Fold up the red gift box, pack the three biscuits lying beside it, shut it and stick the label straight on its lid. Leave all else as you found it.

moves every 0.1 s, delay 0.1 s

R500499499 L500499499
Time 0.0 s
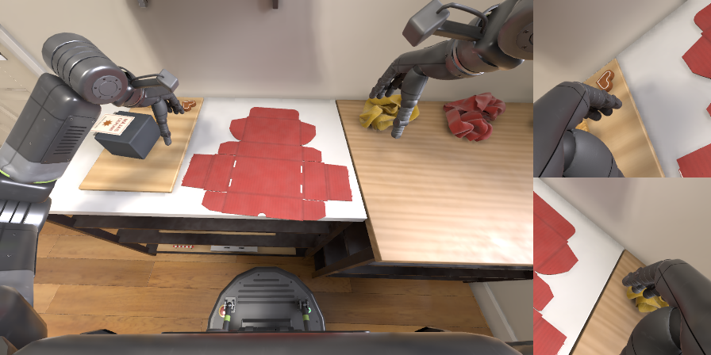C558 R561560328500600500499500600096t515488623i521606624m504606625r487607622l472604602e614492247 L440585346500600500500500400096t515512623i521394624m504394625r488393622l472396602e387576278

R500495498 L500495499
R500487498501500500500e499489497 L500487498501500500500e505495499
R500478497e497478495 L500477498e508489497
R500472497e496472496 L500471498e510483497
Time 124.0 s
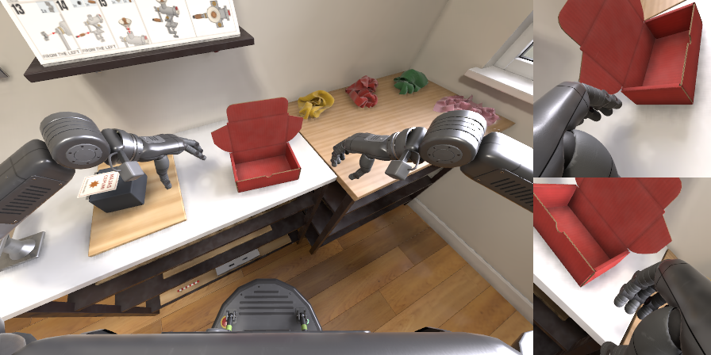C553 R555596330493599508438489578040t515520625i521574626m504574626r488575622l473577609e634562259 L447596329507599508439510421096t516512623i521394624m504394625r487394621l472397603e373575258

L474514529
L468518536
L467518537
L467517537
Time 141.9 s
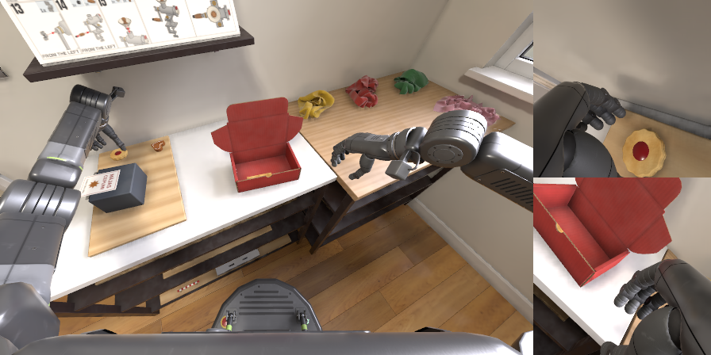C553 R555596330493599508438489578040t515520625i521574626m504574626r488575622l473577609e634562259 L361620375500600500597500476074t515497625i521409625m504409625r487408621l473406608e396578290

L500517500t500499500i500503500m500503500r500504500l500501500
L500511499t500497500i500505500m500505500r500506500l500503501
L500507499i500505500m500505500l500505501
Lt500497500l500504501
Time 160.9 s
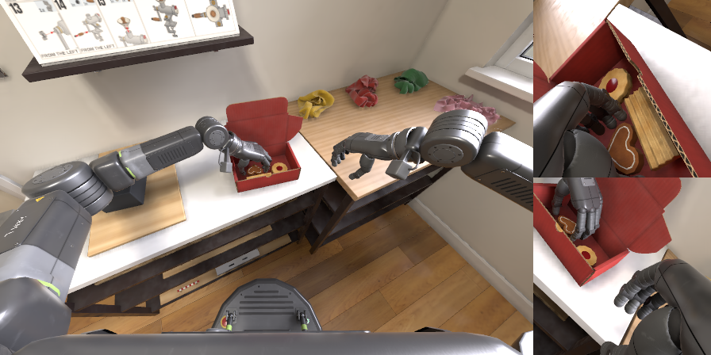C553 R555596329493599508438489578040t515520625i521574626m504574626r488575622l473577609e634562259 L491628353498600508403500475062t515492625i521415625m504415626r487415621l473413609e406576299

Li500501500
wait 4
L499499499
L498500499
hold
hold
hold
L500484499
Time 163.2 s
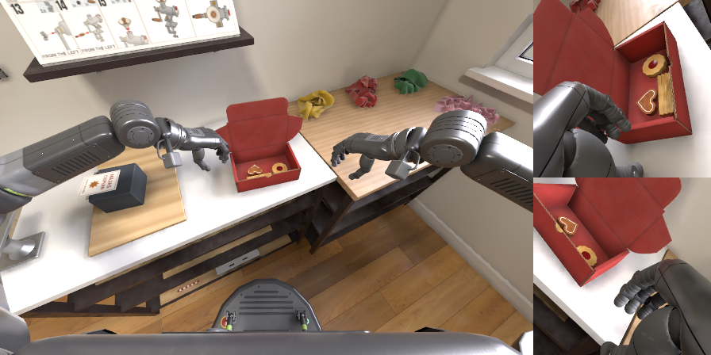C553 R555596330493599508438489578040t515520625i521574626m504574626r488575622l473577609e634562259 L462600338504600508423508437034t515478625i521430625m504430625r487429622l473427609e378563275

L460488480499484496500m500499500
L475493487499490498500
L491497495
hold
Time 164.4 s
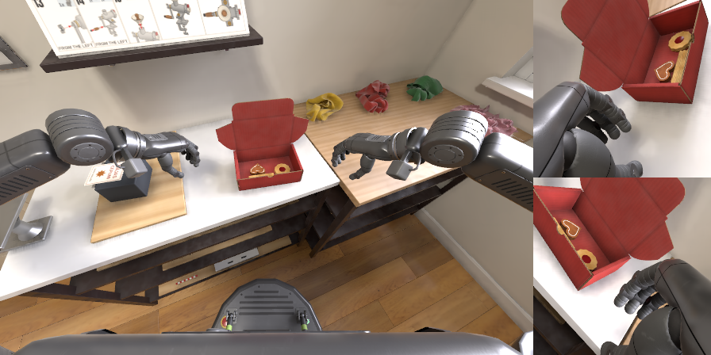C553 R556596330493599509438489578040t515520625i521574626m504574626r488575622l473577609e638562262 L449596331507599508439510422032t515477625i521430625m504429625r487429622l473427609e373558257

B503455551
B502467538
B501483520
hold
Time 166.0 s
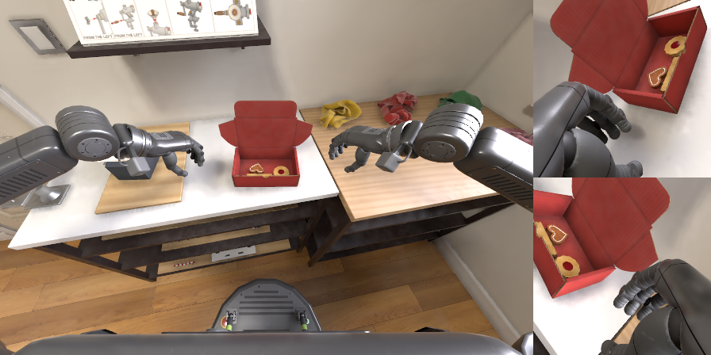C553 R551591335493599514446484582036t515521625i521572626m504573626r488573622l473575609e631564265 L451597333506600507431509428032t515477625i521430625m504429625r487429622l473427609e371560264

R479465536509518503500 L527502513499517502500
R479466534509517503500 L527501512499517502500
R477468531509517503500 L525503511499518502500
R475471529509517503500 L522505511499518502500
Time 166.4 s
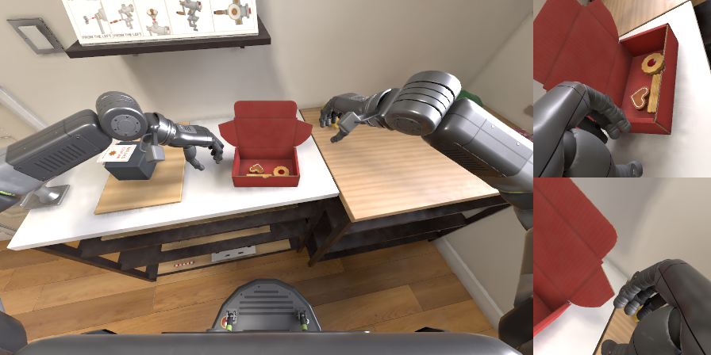C553 R542576352494595529472470591036t515522625i521572626m504573626r488573622l473575609e617565286 L464598338504600503414504449032t515477625i521430625m504429625r487429622l473427609e382564280

R471475527510518503500 L517508510499518502500
R467481524509517502500e454493537 L511511509499517502500
R460487521504512501500e451491534 L505513508500516500500
R453492519499507501500e448490531 L500514507501516497500t500499500i500501500m500501500r500501500
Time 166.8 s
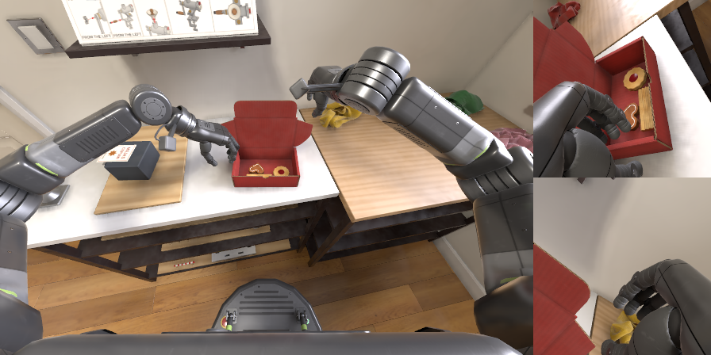C553 R529566364499591541495459591036t515522625i521572626m504573626r488573622l473575609e598563302 L470602342501600500404501473032t515477625i521430625m504429625r487429622l473427609e389566288

R449497517495503500500 L496514506501516494500
R451501514494501500500 L495514505501515494500
R468500508496500500500 L497508503501510496500
R489500502
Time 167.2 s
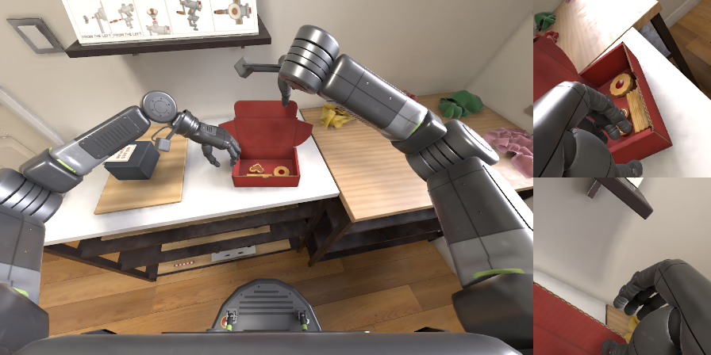C553 R511566370500594535500465594036t515522625i521572626m504573626r488573622l473575609e582560309 L469608345508600500401508492031t515476625i521431625m504430625r487430621l473427609e391570288

R502499499
L502498499
hold
hold
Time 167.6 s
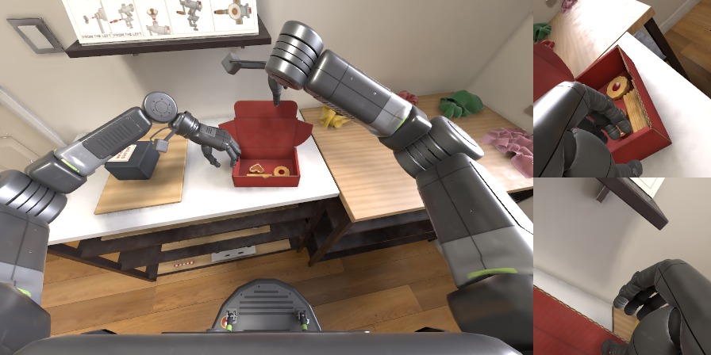C553 R508566371500594534500466594036t515522625i521572626m504573626r488573622l473575609e579560310 L469609345509600500400509496030t515476625i521431625m504430625r487430621l473427609e392571289

R496510500498500500500 L499506500
R493519500496500500500t500503500i500496500m500496500r500497500l500498500 L500513500
R492521500495500500500t500505500i500494500m500494500r500495500l500496500 L500516500e501504499
R493514500496500500500t500505500i500494500m500494500r500495500 L501513499
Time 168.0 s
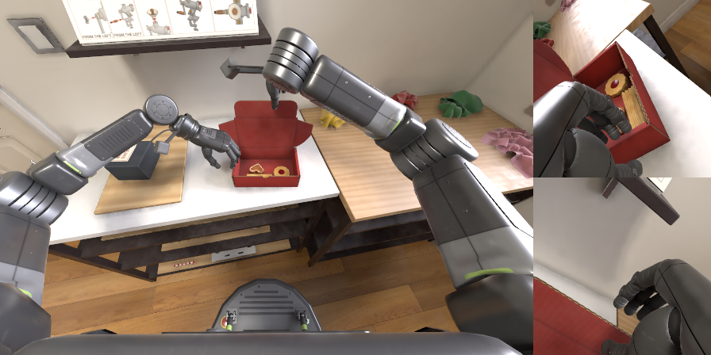C553 R507570371500595531500469595034t515522625i521571626m504572626r488572622l473575609e577562310 L469611346509600500400509496030t515476625i521431625m504430625r487430621l473427609e392572289

R496507499497500500500t500505500i500494500m500494500r500495500l500496500 L500507498
Rt500505500i500494500m500494500r500495500l500495500 L500506498i500499500
Rt500505500i500494500m500494500r500495500
Rt500505500i500493500m500494500r500495500l500495500
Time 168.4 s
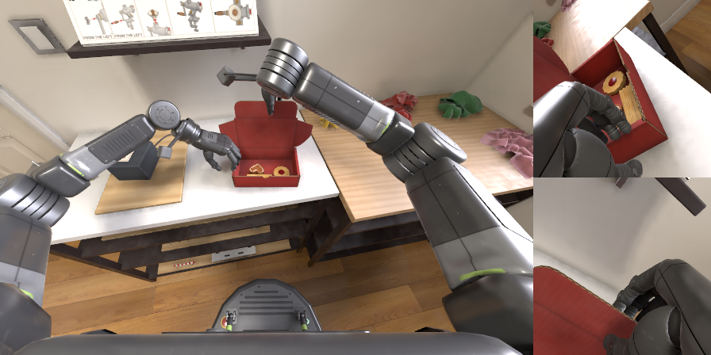C553 R505574371500596527500473596018t515529625i521562626m504563626r488565622l473568609e575563311 L469614346510599501401510496030t515476625i521431625m504431625r487430621l473427609e392573289

Rt500505500i500493500m500494500r500495500l500495500 Li500498501
R501499499t500505500i500493500m500494500r500495500l500495500
Rt500505499i500493499m500494499r500495500l500495500 Lm500499501
R501499499501500500500t500505499m500494499r500495500l499495500
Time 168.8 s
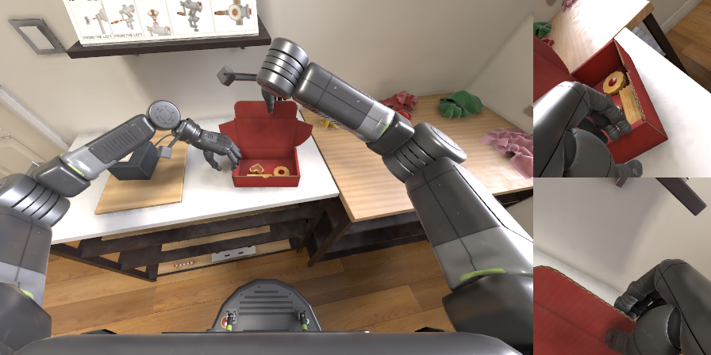C553 R505574371500596527500473596005t515535625i521555626m504555626r488558622l473562609e575563311 L469614346510599500401510496030t515476625i521431625m504431625r487430621l473427609e392573289

R501500498507500500500t500505500r500495500l499495500 Li500497502
R501502497513500500500t501508498i499495498m500499499r500491500l500491500
R501503496515500500500t503523490i499487495m500495497l500491500
R501504496516500500500t505537479i498479490m500491494r501494497l501497499e512510495
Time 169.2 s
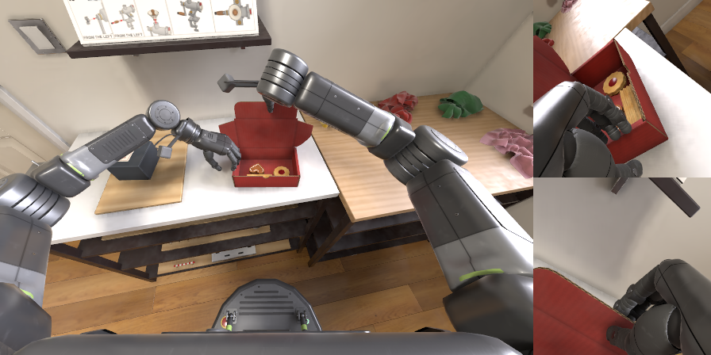C553 R505575371500593536499464593000t515537625i521552626m504552626r487553622l472557610e577565310 L469614346510599501401510496030t515476625i521431626m504430626r487430621l473427609e392573289

R501506496516500501500t506540476i498479489m501490494r501492496l502495498e511510495
R501507497516500501500t506540477i497478489m501490495l503494498 Li501496501
R502508498516501501500r501493497l502495498
R501510499516501500500r502492496 Li501496500
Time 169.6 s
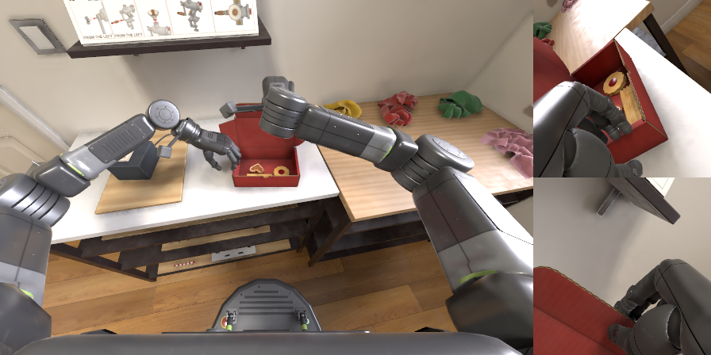C553 R504575370499581558498442581000t515539624i521551625m505551625r486551623l471555610e582570308 L469614347510599501401510496030t515476625i521431626m504430626r487430621l473427609e392573289

R501512499517501500500i498477488l502495498
R502514500516501501500 Li501496500
R502515500516501501500e503516494
R501516501516501501500e502515494
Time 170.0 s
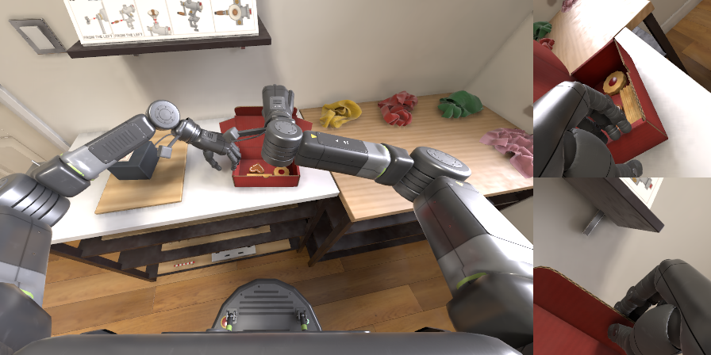C553 R505577370499568574499426568000t515539624i521550625m504551625r487551622l472554610e583575306 L469614347510599501401510495030t515476625i521431625m504430625r487430621l473427609e392573289

R501517501516501501500e500515494 Li500496501
R502517502516501501500
R502517500515501501500 Lm500500499
R501517499515501501500l501499500
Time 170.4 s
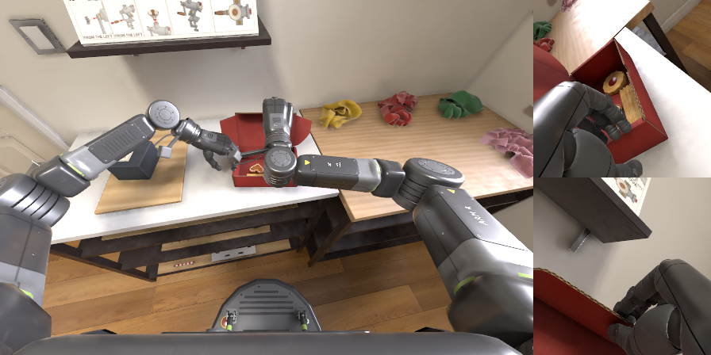C553 R505580370499548588499412548000t515539624i521550625m504551625r487551622l472552609e584580304 L469614347510599501401510495031t515476625i521430625m504430625r487430621l473427609e392573289

R501517498515500501500
R502517498515500501500 Lm500500501
R501517499511500500500 Lm500500501
R501514500506501500500 Li501496502
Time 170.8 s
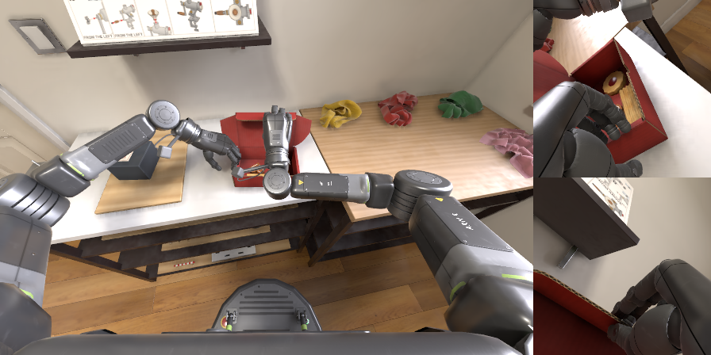C553 R505584370499527596500404527000t515539624i521550625m504551624r487551622l473551609e583586302 L469614346510599501401510495031t515476625i521430625m504430625r487430621l473427609e392573289

R502503497495501500500e501498501
R502493492485500501500
R502487488480500501500
R502486488479500500500t503531485i499483492m501493497r501495498l500499500
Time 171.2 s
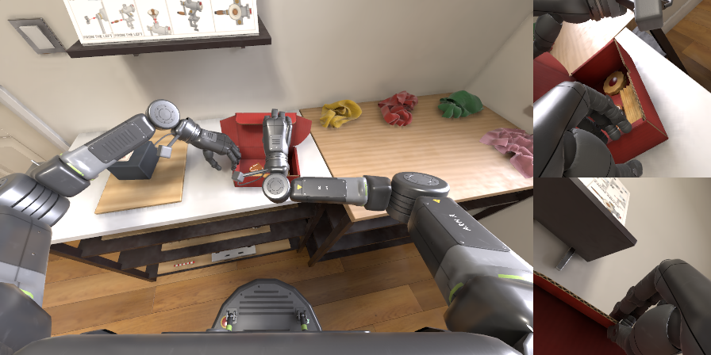C553 R505585368500530595500405530000t515538624i521550625m504551624r487550622l473551609e583586301 L469613346510599501401510495030t515476625i521431626m504430625r487430621l473427609e392573289

R502485490479500500500t501511496i500494498m500498499r500498499e502486506
R501485493480500500500t500500499i500501500m500501500r500501500l500501500e499484507
R501491497488500500500t500499500i501502500m500502500r500502500l500502500
R501494496t500499500i500503500m500503500r500503500l500503500 L501505498
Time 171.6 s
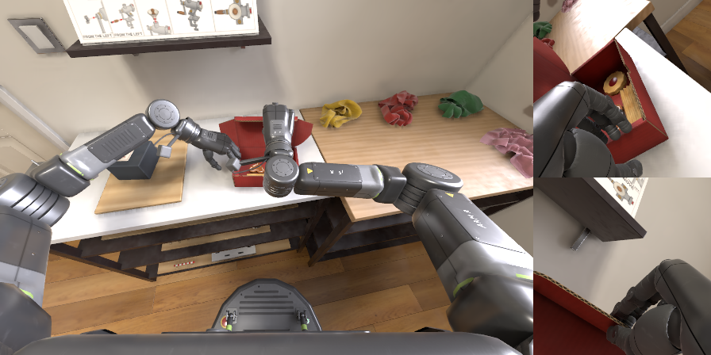C553 R505579363499557582499418557000t515536624i521551625m504551624r487551622l473551609e584580304 L469614346510599501401510496031t515476625i521430626m504430625r487430621l473427609e392573289

R501489485t500499500i500503500m500503500r500503500l500504500 L501498498i500496500
R505481474499500501500t500496500i500507500m500506501r500507500l500506500 L499489499499499501500
R521484476494498505500t500491500i500513500m500511501r501511500l500513500e521494494 L494484501498493498500
R540493485489497509500t500488500i500516500m500515501r501515500l500516500e544493483 L487483502496486495500i500502500
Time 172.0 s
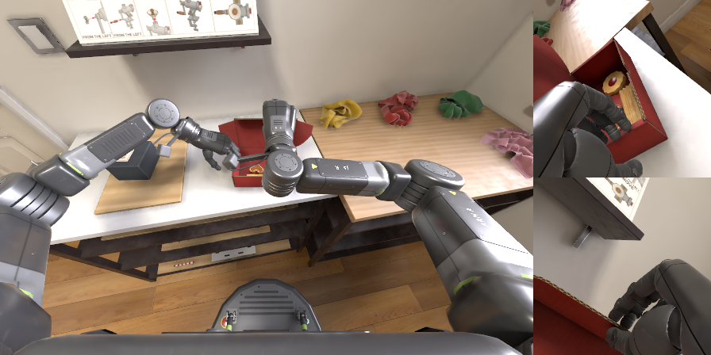C553 R505575357499559581500419559006t515534624i521555625m504555625r487555622l473555609e584580303 L469612346510600500401510495032t515476625i521427626m504430625r487430621l473427609e392572288

R551499490486496511500t500492500r500512500e558493472 L484486503495483494500i500503500
R553501492485495512500l500508500e560491464 L483486504495482494500
R550502496485495512500r500503500e557487460 L483488504494481493500
R545502502485495512500e550483460 L483488504494481493500i500501500
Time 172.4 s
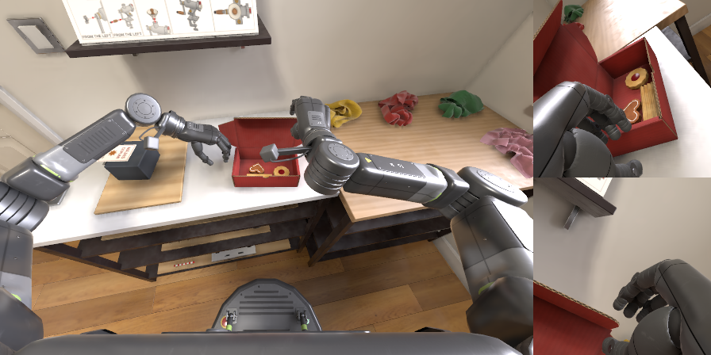C553 R523575352485572568506432573031t515524624i521570625m504570626r487570622l473571609e605576293 L463606348518598496405516473031t515476625i521429626m504430625r487430621l473427609e386570283

R536502509485495512500 L483487505494482493500
R528503515485495512500 L484487505494482493500
R523502520485495512500 L486487506495482493500
R521501523485495512500 L488487507495481493500
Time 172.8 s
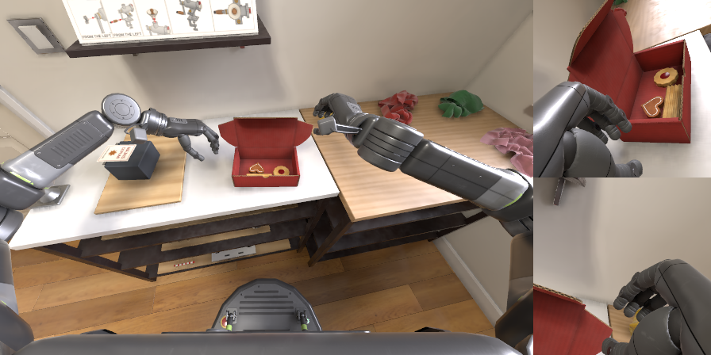C553 R537576355468580550511450586032t515523624i521571625m504570626r488571622l473573609e621570280 L456601350529595494418522447031t515476625i521430626m504430625r487430621l473427609e380569277

R518500524485495512500 L491486508494482493500
R516502523485495512500 L493484509494482493500e494490494
R512504521485495513500 L494482511495482493500
R506508518486496512500 L496481512495482493500
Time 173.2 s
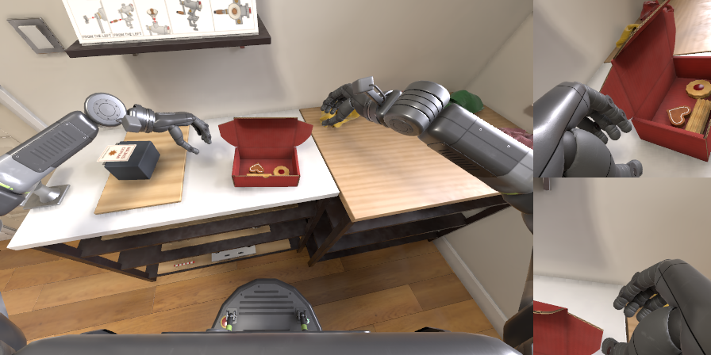C553 R544577364451582529510472596032t515523624i521571625m504570626r488571622l473573609e624566277 L452595353540591495437524426031t515476625i521430626m504430625r487430621l473427609e377566273

R493518514490497509500 L498480513494482493500
R483527510494498505500 L500478514494481493500
R485521504497499502500 L501480514494481493500
R493507500 L502481514495481493500
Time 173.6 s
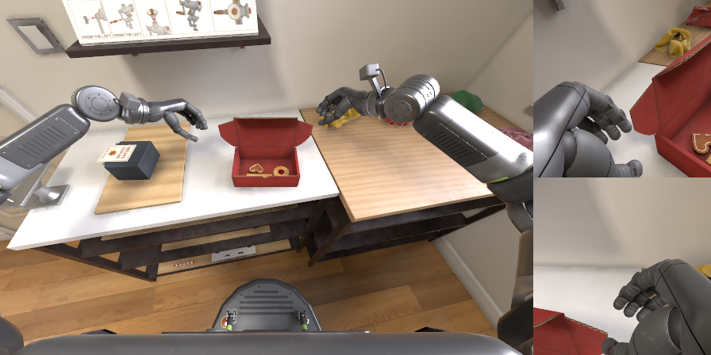C553 R542584370439578514508488599032t515523624i521571625m504570626r488571622l473573609e621568281 L451587359550587500461522411031t515476625i521430626m504430625r487430621l473427609e376563273

L504484512495482493500
L506487511494482493500
L506491510494482493500
L508498509494482494500
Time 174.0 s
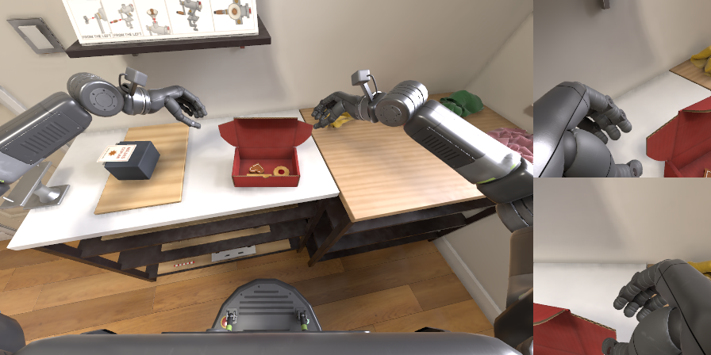C553 R541586370439578513508489599032t515523624i521571625m504570626r488571622l473573609e620569282 L453580366558581508492516402031t515476625i521430626m504430625r487430621l473427609e378560276

L515512507496487495500
L522522506498492497500
L516518503499496498500
L507507500
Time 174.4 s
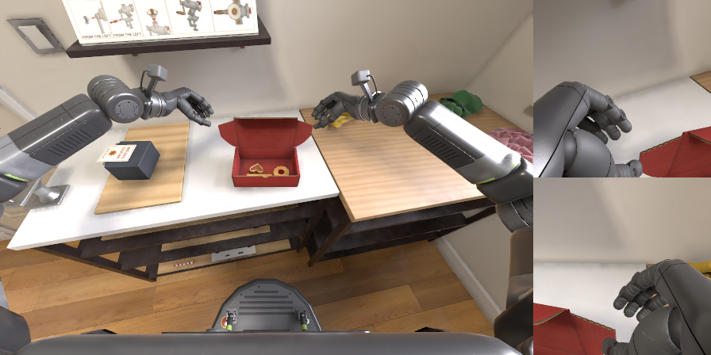C553 R541586370439578513508489599032t515523624i521571625m504570626r488571622l473573609e620569282 L459584369561578514508511401031t515476625i521430626m504430625r487430621l473427609e380563279

hold
hold
hold
R494509499 L507508499
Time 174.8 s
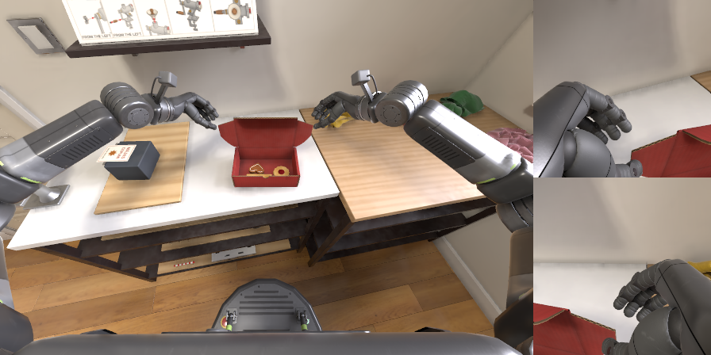C553 R540586370439578513508489599032t515523624i521571625m504570626r488571622l473573609e620569282 L461586369561578514509511401031t515476625i521430626m504430625r487430621l473427609e381564280

R488517499t500503500i500497500m500497500r500497500l500497500e495506503 L514516499t500496500i500505500m500503500r500503500l499502500e506505506
R487519499t500505500i500495500m500494500r500495500l500495500 L515518500t500494500i500507500m500505500r500505500l499505500
R490512500t500505500i500495500r500495500l500495500 L511511501t500494500i500508500m500505500r500505500l500505500
R495507499t500504500i500495500m500494500r500495500l500495500 L505506500t500495500i500508500m500506500r500505500l500505500
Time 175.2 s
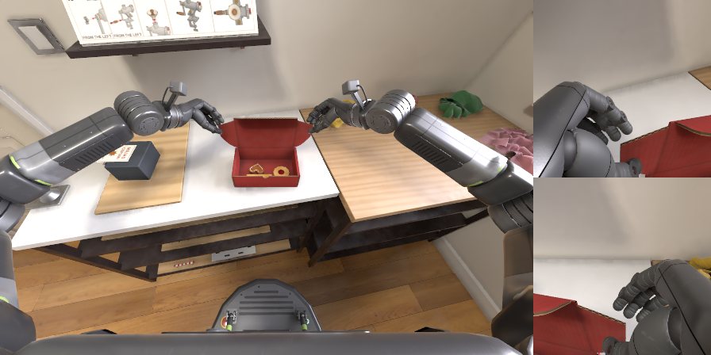C553 R536593370439578513508489599025t515527624i521567625m504566626r488567622l472569609e618572283 L465592370561578514509511401022t515472625i521435626m504434626r487433622l472431609e383566282

R498501499t500504500i500495500m500494500r500495500l500495500 L502501499t500495500i500508500m500506500r500505500l500505500
Rt500504500i500495500m500494500r500495500l500495500 Lt500495500i500508499m500506500r500505500l500505500
Rt500504500i500495500m500494500r500495500l500495500 Lt500495500i500508499m500506500r500505500l500505500
Rt500504500i500495500m500494500r500495500l500495500 Lt500495500m500506500r500505500l500505500
